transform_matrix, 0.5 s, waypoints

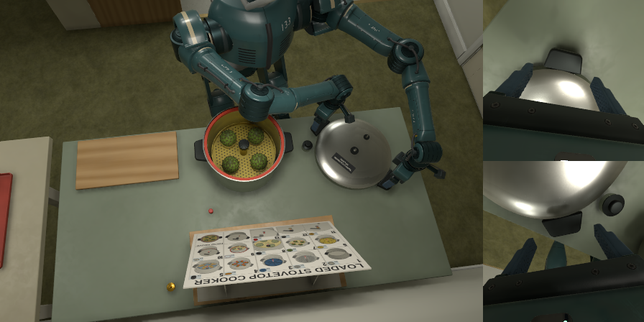R 331 164 859, 0 -1 -100, 44 -90 1, 96. L 613 302 860, 0 0 -100, 44 -90 0, 96. Base. Camera 746 -326 1962, -31 13 -94, 36 93 1
right matrix: 0.897 0.442 0.001 0.331 0.442 -0.897 -0.006 0.164 -0.002 0.006 -1.000 0.859; gripper: 0.096
left matrix: 0.897 0.443 0.001 0.613 0.443 -0.897 0.003 0.302 0.002 -0.003 -1.000 0.860; gripper: 0.096
base: 0.000 0.000 0.000

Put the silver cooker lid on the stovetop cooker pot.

right matrix: 0.901 0.434 0.003 0.333 0.434 -0.901 0.003 0.166 0.004 -0.001 -1.000 0.796
left matrix: 0.896 0.444 0.006 0.614 0.444 -0.896 0.001 0.301 0.005 0.002 -1.000 0.795
